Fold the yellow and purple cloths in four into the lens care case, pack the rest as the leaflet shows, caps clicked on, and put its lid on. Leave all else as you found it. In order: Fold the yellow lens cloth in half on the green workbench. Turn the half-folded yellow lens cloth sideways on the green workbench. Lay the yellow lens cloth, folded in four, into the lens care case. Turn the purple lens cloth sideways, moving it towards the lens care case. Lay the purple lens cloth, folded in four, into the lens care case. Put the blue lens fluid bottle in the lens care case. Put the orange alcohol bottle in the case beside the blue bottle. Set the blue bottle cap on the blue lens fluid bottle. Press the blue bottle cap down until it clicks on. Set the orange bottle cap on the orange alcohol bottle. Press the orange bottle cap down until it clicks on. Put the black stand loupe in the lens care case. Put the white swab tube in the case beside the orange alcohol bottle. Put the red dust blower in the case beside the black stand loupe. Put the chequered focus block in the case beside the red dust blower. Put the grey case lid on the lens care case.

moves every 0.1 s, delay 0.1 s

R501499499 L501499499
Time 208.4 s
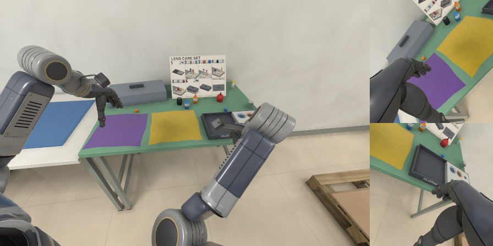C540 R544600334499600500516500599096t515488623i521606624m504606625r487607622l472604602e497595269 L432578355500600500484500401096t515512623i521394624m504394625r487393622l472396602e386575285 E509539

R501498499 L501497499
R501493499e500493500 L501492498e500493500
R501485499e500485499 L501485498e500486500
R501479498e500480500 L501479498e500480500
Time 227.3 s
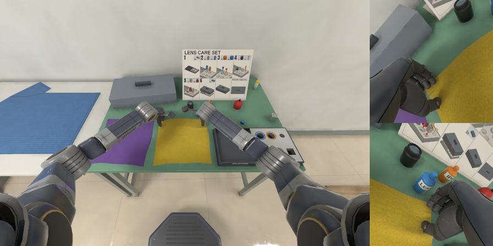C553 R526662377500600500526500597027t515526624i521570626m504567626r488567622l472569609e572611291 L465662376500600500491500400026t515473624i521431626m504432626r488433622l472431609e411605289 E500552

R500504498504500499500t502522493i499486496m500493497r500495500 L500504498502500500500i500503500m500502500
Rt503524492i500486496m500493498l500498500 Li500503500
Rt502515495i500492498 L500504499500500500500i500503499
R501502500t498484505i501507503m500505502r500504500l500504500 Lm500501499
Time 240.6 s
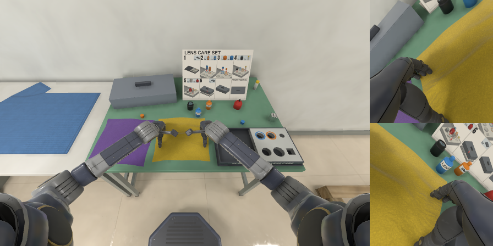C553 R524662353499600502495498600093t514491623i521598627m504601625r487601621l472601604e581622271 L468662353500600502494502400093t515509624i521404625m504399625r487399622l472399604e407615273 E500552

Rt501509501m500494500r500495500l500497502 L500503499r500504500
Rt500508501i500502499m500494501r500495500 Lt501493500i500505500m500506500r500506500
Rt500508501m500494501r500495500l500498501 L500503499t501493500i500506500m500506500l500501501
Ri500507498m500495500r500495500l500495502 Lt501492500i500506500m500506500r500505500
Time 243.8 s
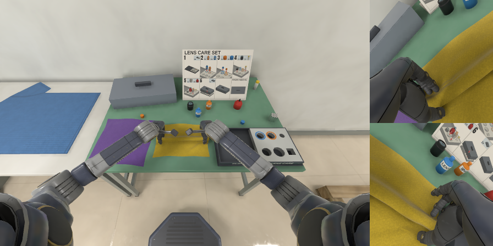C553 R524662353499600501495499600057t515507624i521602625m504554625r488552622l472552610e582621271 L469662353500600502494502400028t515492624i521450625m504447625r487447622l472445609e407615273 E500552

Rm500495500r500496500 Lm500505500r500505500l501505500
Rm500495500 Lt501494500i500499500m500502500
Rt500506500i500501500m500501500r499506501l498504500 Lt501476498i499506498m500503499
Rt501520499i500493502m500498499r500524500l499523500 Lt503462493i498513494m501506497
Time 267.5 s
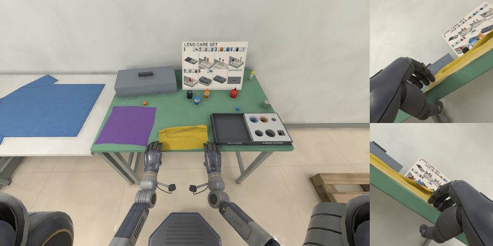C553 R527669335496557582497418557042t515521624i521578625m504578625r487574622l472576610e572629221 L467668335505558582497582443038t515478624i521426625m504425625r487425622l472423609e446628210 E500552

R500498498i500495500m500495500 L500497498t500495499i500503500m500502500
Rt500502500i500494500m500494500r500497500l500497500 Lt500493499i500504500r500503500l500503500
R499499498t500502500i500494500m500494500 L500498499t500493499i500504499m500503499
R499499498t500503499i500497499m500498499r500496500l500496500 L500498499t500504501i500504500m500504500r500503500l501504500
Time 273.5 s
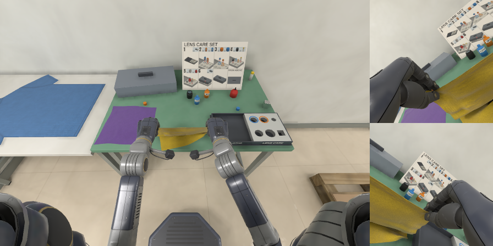C553 R526629344497580560496440580000t514544625i522553627m504553627r488549621l472550609e561633225 L468630344503580560496560420000t515461625i522449626m504451626r488451621l473451610e460630219 E500552

R500483505496500500500 L499483506496500500500
R501482505496500500500 L500483505496500500500
R500483505496500499500 L500483505496500500500
R500483504496500499500 L500483504496500500500
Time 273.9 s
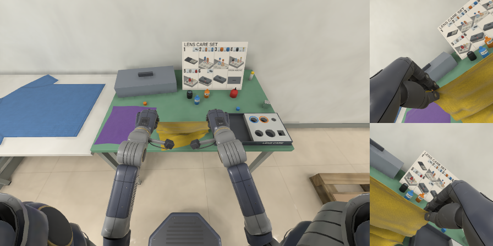C553 R526622347497583555496445583000t514544625i522553627m504553627r488549621l472550609e555635233 L468622347503583555496555417000t515461625i522449626m504451626r488451621l473451610e451634230 E500552

R501482504497500500500 L500482504497500501500
R501482504498500500500 L500482504498500501500
R501483503498500500500 L500483503498501500500
R501483503498500500500 L500483503497501500500
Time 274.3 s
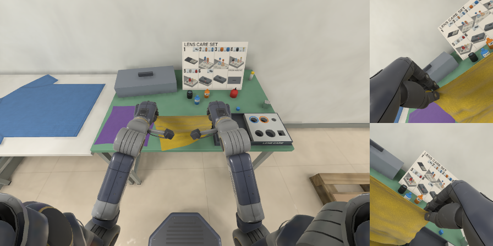C553 R526615349497586551496449586000t514544625i522553627m504553627r488549621l472550609e548635242 L468615349502586551495551414000t515461625i522449626m504451626r488451621l473451610e437634245 E500552

R501482503498501500500 L500482503497500500500
R500482503497501500500 L500482503498500500500e481489532
R500482503 L500482503498500500500
R501482503498500500500 L500482503498500500500
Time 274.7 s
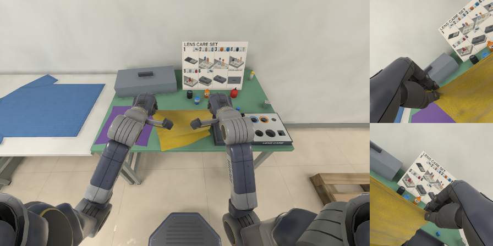C553 R526607350497588548496452588000t514544625i522553627m504553627r488549621l472550609e542633252 L468607350502588548495548412000t515461625i522449626m504451626r488451621l473451610e428630259 E500552

R501482502498500500500 L500482503498500500500
R501482502498500500500 L500482502498500500500
R501482502498500500500 L500482502498500500500
R501483502498500499500 L500483502498500501500
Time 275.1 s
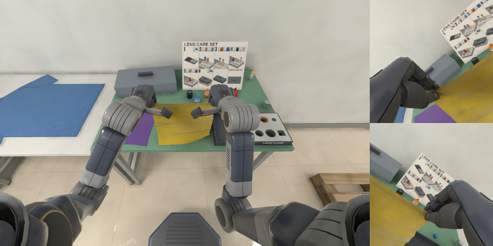C553 R527599352497589545496455589000t514544625i522553627m504553627r488549621l472550609e536630261 L468600352502589545495545411000t515461625i522449626m504451626r488451621l473451610e424624272 E500552

R501484502498500499500 L500484501498500501500
R501486501498500500500 L500486501498500500500
R501489500 L500490500
R501493499499500500500 L500494500499500500500
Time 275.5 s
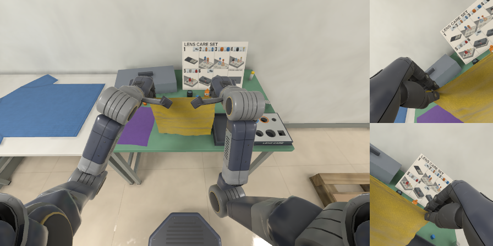C553 R527593353498591542496458591000t514544625i522553627m504553627r488549621l472550609e531625271 L468593353502591542495542409000t515461625i522449626m504451626r488451621l473451610e422617282 E500552

L500497499
hold
hold
hold
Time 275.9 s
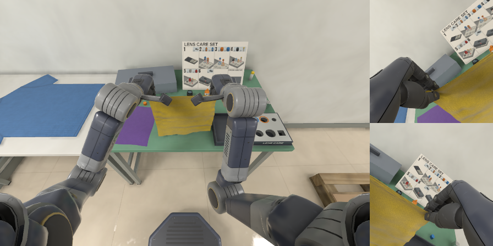C553 R527592353498591542496458591000t514544625i522553627m504553627r488549621l472550609e531624272 L468592353502591541495541409000t515461625i522449626m504451626r488451621l473451610e422617283 E500552

hold
hold
hold
hold
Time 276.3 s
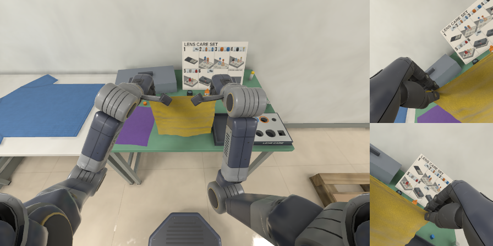C553 R527592353498591542496458591000t514544625i522553627m504553627r488549621l472550609e531624272 L468592353502591541495541409000t515461625i522449626m504451626r488451621l473451610e422617283 E500552

hold
hold
hold
hold
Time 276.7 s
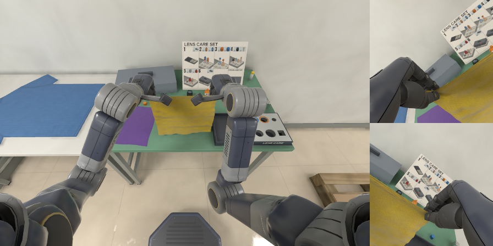C553 R527592353498591542496458591000t514544625i522553627m504553627r488549621l472550609e531624272 L468592353502591541495541409000t515461625i522449626m504451626r488451621l473451610e422617283 E500552

hold
hold
hold
hold
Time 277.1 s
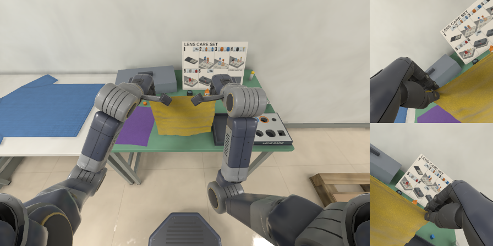C553 R527592353498591542496458591000t514544625i522553627m504553627r488549621l472550609e531624272 L468592353502591541495541409000t515461625i522449626m504451626r488451621l473451610e422617283 E500552

hold
hold
hold
hold
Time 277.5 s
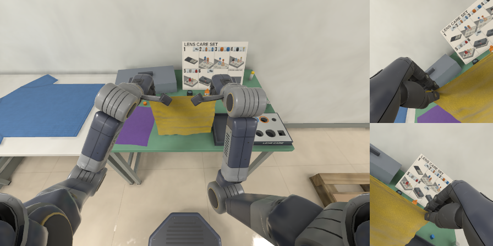C553 R527592353498591542496458591000t514544625i522553627m504553627r488549621l472550609e531624272 L468592353502591541495541409000t515461625i522449626m504451626r488451621l473451610e422617283 E500552

hold
hold
hold
hold
hold
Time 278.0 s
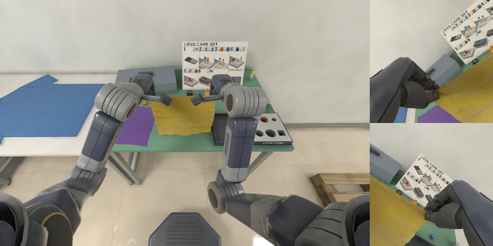C553 R527592353498591542496458591000t514544625i522553627m504553627r488549621l472550609e531624272 L468592353502591541495541409000t515461625i522449626m504451626r488451621l473451610e422617283 E500552

hold
hold
B501495505
B503486516
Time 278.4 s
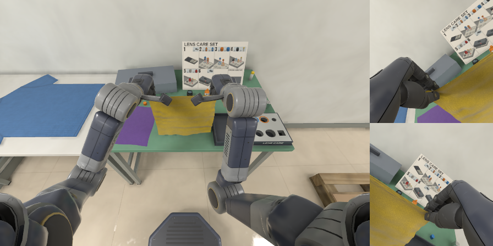C553 R527592353498591542496458591000t514544625i522553627m504553627r488549621l472550609e531624272 L468592353502591541495541409000t515461625i522449626m504451626r488451621l473451610e422617283 E500552

B505474529
B508464539
B510455548
B512448556
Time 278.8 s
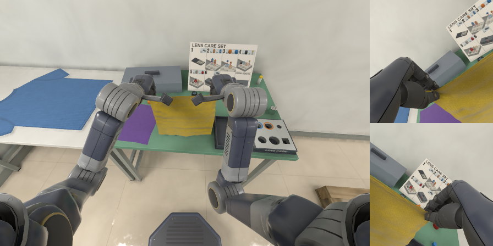C553 R527592353498591542496458591000t514544625i522553627m504553627r488549621l472550609e531624272 L468592353502591541495541409000t515461625i522449626m504451626r488451621l473451610e422617284 E500552

B514443563
B516440567
B516439569
B516439569
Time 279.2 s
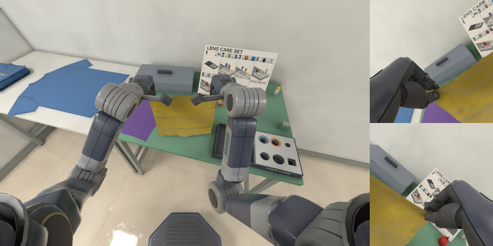C553 R527592353498591542496458591000t514544625i522553626m504552627r488549621l472550609e529624271 L468592353502591541495541409000t515461625i522449626m504451626r488451621l473451610e420617285 E500552

B515441566
B514445561
B512451554
B510458546
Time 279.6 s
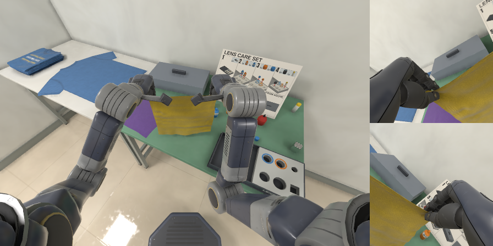C553 R526592353498591541496458591000t514544625i522553626m504552627r488549621l472550609e528624271 L468592353502591541495541409000t515461625i522449626m504451626r488451621l473451610e420617284 E500552

B507467537
B505478526
R497499498 B502489513
hold
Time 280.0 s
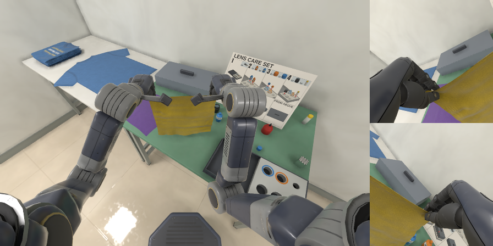C553 R526592352498591541496459591000t514544625i522553626m504552627r488549621l472550609e529624272 L467592353502591541495541409000t515461625i522449626m504451626r488451621l473451610e420617283 E500552

hold
hold
hold
hold
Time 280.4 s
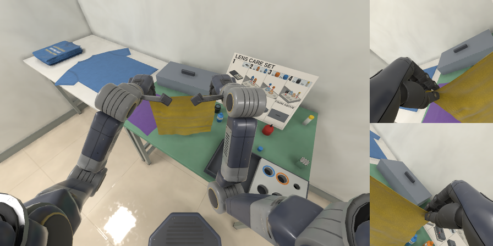C553 R527592353498591542496458591000t514544625i522553626m504552627r488549621l472550609e531624272 L468592353502591541495541409000t515461625i522449626m504451626r488451621l473451610e423617283 E500552

R502500499 L502499499
hold
hold
hold
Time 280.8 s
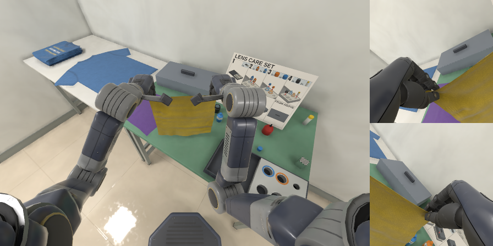C553 R526592353498591542496458591000t514544625i522553626m504552627r488549621l472550609e531624272 L468592353502591541495541409000t515461625i522449626m504451626r488451621l473451610e422617283 E500552

hold
hold
hold
hold
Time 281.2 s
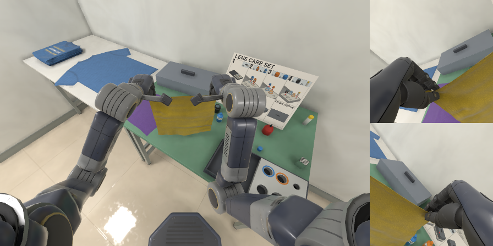C553 R526592353498591542496458591000t514544625i522553626m504552627r488549621l472550609e531624272 L468592353502591541495541409000t515461625i522449626m504451626r488451621l473451610e422617283 E500552

hold
hold
hold
hold
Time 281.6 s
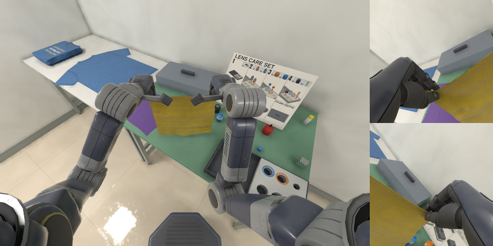C553 R526592353498591542496458591000t514544625i522553626m504552627r488549621l472550609e531624272 L468592353502591541495541409000t515461625i522449626m504451626r488451621l473451610e422617283 E500552

R501499501500498500500 L501499497500498500500
R502498504500496500500 L501498494500497500500
R503497507499494500500 L503497491499495500500
R503497508499493500500 L504497489499493500500
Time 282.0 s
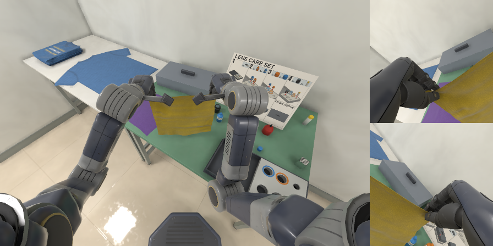C553 R526592354496591541492459591000t514544625i522553626m504552627r488549621l472550609e531624273 L468592351501591541498541409000t515461625i522449626m504451626r488451621l473451610e423617283 E500552

R503497509499491500500 L505497488499493500500
R503497510499490500500 L505496488498492500500
R503497510499491500500 L506496488498492501500
R503497510499491500500 L507497488499492501500
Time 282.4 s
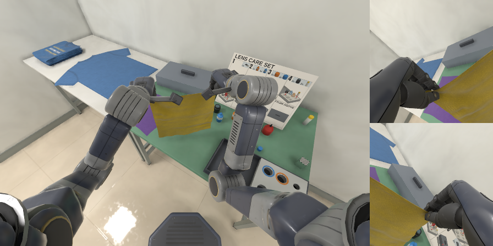C553 R527591358491592538480461590000t514544625i522552626m504552627r488549621l472550609e532621279 L470591346496592539509539408000t515461625i522449626m504451626r488451621l473451610e426614288 E500552

R503498510499490500500 L507498489499492500500
R503498509499490500500 L509497490499492499500e521498508
R503498508499492500500 L514490494502494497500e547511497
R503499507499493500500 L512492495501495498500e567524480
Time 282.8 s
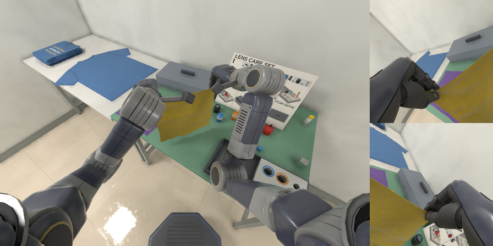C553 R528590363487593535467463587000t514544625i522552626m504552627r488549621l472550609e533618284 L474589342493592538521538410000t515461625i522449626m504451626r488451621l473451610e433612292 E500552

R502499506500493500500 L505505490497494502500e565524469
R501499507500492500500 L504509488496492503500e544514475
R500499509499491499500 L507504489498492502500e528504488
R501499510499491499500 L510500490499492500500e525500492
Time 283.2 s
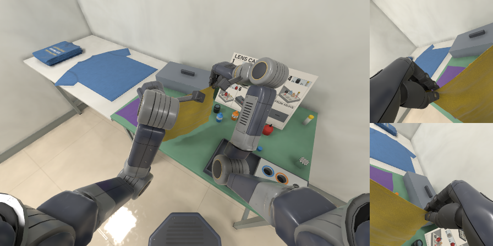C553 R528590366483593532457464583000t514544625i522552626m504552627r488549621l472550609e534615288 L477590339489593534529536411000t515461625i522449626m504451626r488451621l473451610e458621283 E500552

R501499509499491500500 L511500491499492500500e528499489
R502499508500490500500 L512499490500492500500e529499486
R501499508500490499500 L513499489500492500500e528498485
R500499508499491499500 L513499490499492500500e527496485
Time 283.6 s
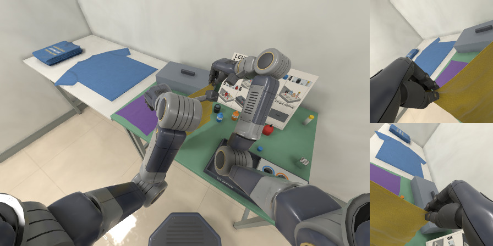C553 R528590370479594528445465576000t514544625i522552626m504552627r488549621l472550609e537611293 L482590334485594531540535415000t515461625i522449626m504451626r488451621l473451610e470620277 E500552

R499499507499491499500 L512500491499492500500e525495485
R499500507500491499500 L512501491499492499500e523495486
R499501507500491499500 L513501491499492499500e521494486
R499501507499491499500 L513501492499492499500e520494487
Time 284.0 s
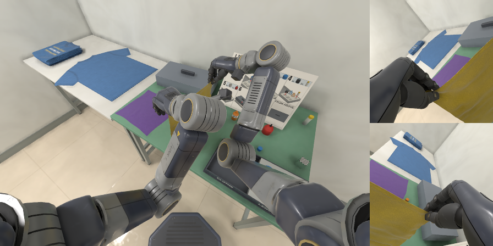C553 R528590374477594524434467567000t514544625i522552626m504552627r488549621l472550609e539606297 L488590331482595528551533420000t515461625i522449626m504451626r488451621l473451610e482618271 E500552

R499501506499492499500 L512501493499493499500e517494488
R498500504500494500500 L509501494499495500500e513495491
R499500503500496500500 L506500495499497500500e509496494
L502500497e504498497
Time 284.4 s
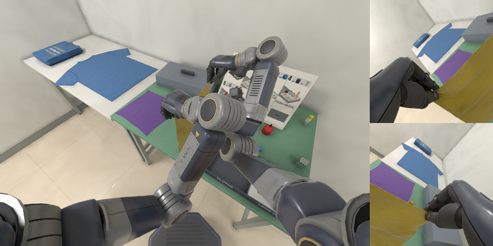C553 R527591376475595519426469560000t514544625i522552626m504552627r488549621l472550609e541603300 L493591328480595524558531425000t515461625i522449626m504451626r488451621l473451610e489616265 E500552

hold
hold
hold
R498501501 L496501500
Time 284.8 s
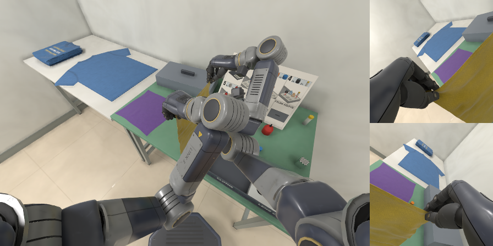C553 R527591376475595519426469559000t514544625i522552626m504552627r488549621l472550609e541602301 L494591328480595524559531425000t515461625i522448626m504451626r488451621l473451610e490616264 E500552

R495504503 L494504502e499503496
R492507504 L491507503501499499500e500504491
R491509505501500499500 L489509503e499505489
R490510506 L487510504e498505489
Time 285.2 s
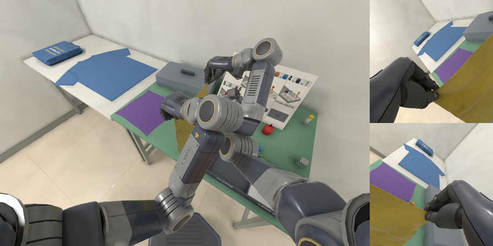C553 R524594378475595519426469559000t514544625i522552626m504552627r488549621l472550609e540603300 L491594329481595524559531426000t515461625i522448626m504451626r488451621l473451610e490616262 E500552

R489510506 L487510505e498505490
R489511507500501499500 L487511506e497505491
R489511507 L487511506e495505494
R489512507 L487511506500500499500
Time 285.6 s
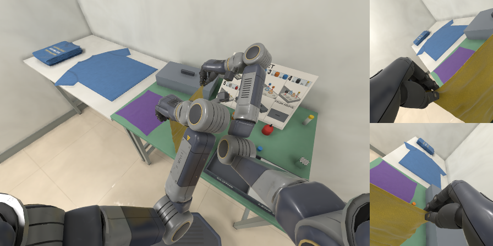C553 R519599381476595519426470559000t514544625i522552626m504552627r488549621l472550609e538604299 L486599333481595524559531426000t515461625i522448626m504451626r488451621l473451610e489619256 E500552

R490512507 L487512506
R490512507500500498500 L487512506499500499500
R490511507 L488512506
R490511508500501499500 L488512506499500499500
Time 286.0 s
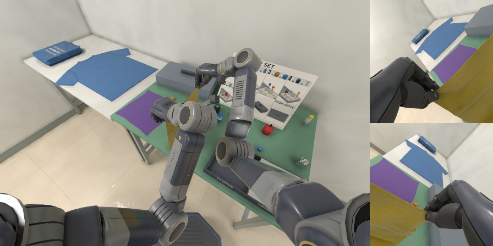C553 R515605384477596518425471559000t514544625i522552626m504552627r488549621l472550609e538605298 L482604335482596523560530425000t515461625i522448626m504451626r488451621l473451610e486621256 E500552

R490512507 L487512506
R490511507500500499500 L487511506500500499500
R490511507 L488511506499500499500
R490511507500501499500 L488512506499500499500
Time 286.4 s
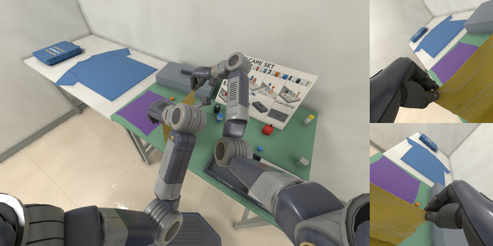C553 R511610387478596517425472560000t514544625i522552626m504552627r488549621l472550609e536605298 L477610339483596522560528425000t515461625i522448626m504451626r488451621l473451610e483624256 E500552

R490512507500501498500 L488512505
R490512507 L487512506500500499500
R490512507500500499500 L487512506499500498500
R490511507499500499500 L488512506
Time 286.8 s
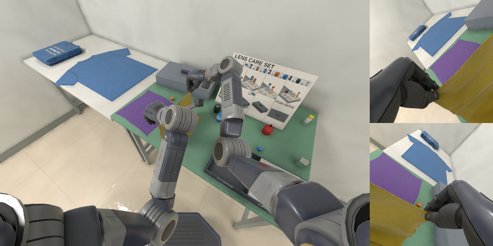C553 R506616390480597517424474560000t514544625i522552626m504552627r488549621l472550609e535604298 L473616342484596521560527425000t515461625i522448626m504451626r488451621l473451610e479626255 E500552

R490511508 L488511506499500499500
R490511508500501499500 L488512506
R490511507 L488512506499500499500
R490511507500500498500 L487512506
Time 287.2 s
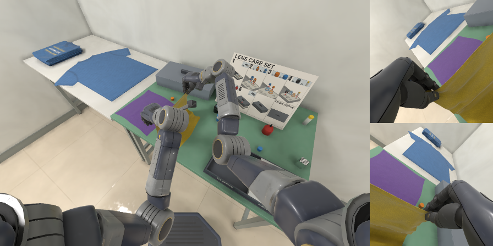C553 R501622394481597515424476561000t514544625i522552626m504552627r488549621l472550609e534602299 L468622345485597519560524424000t515461625i522448626m504451626r488451621l473451610e476627255 E500552

R490511507 L488512505499500499500
R491511507 L488512506499500499500
R491511507500501499500 L488512506
R491510507 L489511505499500499500
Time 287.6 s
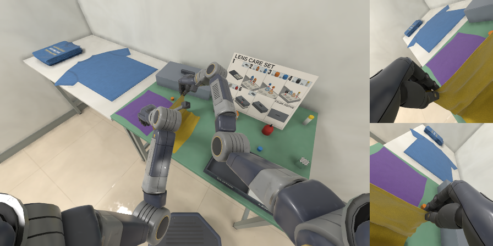C553 R496628397483598514424478561000t514544625i522552626m504552627r488549621l472550609e533599301 L463627348486597518561523424000t515461625i522448626m504451626r488451621l473451610e473628255 E500552

R492509506500500499500 L489510505
R494507505500500499500 L491507504500500499500
R497504504 L494505502500500499500
R499502502501501499500 L496503500
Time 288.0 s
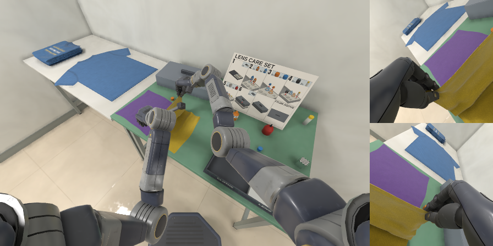C553 R493631399484598513423479561000t514544625i522552626m504552627r488549621l472550609e533596303 L461631350487598517561521423000t515461625i522448626m504451626r488451621l473451610e472629255 E500552

hold
hold
hold
L498499499
R502499499 L499499498
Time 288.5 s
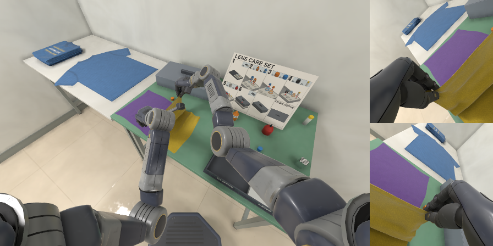C553 R493632399484598513424480561000t514544625i522552626m504552627r488549621l472550609e533596303 L460631351487598517561521424000t515461625i522448626m504451626r488451621l473451610e472629255 E500552

R505500498501500501500 L501501497
R507501497 L503502495501500500500
R510503495502500501500 L506503493502500501500
R512504494503500502500 L508505492502500502500
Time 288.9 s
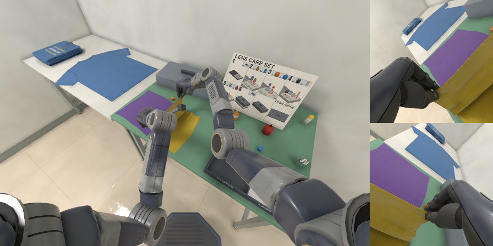C553 R495633398483597514424478561000t514544625i522552626m504552627r488549621l472550609e533599301 L462632349486597518561523424000t515461625i522448626m504451626r488451621l473451610e470630253 E500552

R513505493502501503500 L509506492502500502500
R513506493502501503500 L510507491502500502500
R513507493503500503500 L510508491502499502500
R513507493503500502500 L510508492503500502500
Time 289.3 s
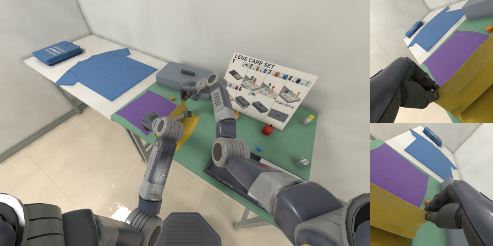C553 R499635395479596517425473560000t514544625i522552626m504552627r488549621l472550609e534604298 L466635347483596521560527425000t515461625i522448626m504451626r488451621l473451610e468631250 E500552

R513507493502500502500 L509508492503500502500
R512508493502500503500 L509509491502500502500
R511508494503501503500 L509510492502500502500
R512509494503501503500 L509510492503500502500
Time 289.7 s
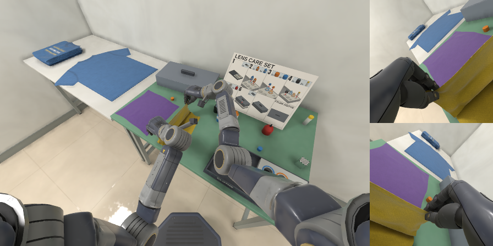C553 R504639392475595520426468559000t514544625i522552626m504552627r488549621l472550609e536610294 L470639344480595525559532426000t515461625i522448626m504451626r488451621l473451610e465632247 E500552

R511509494503500503500 L508510492503500502500
R511510495503500503500 L508511493503500502500
R511511495503501503500 L508512493503500502500
R511510495503501503500 L509512492503500502500
